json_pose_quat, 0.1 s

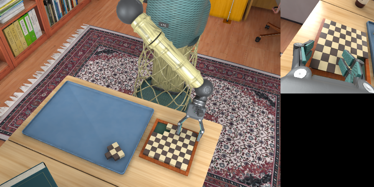R 741 324 54, 65 -2 -76, -2 -100 1, 85. Camera 1443 337 1057, -63 -24 -74, -37 93 2
{"arm": {"position": [0.741, 0.324, 0.054], "rotation": [0.006, 0.937, -0.006, 0.349], "gripper": 0.085}}

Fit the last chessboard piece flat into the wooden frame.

{"arm": {"position": [0.741, 0.324, 0.059], "gripper": 0.093}}
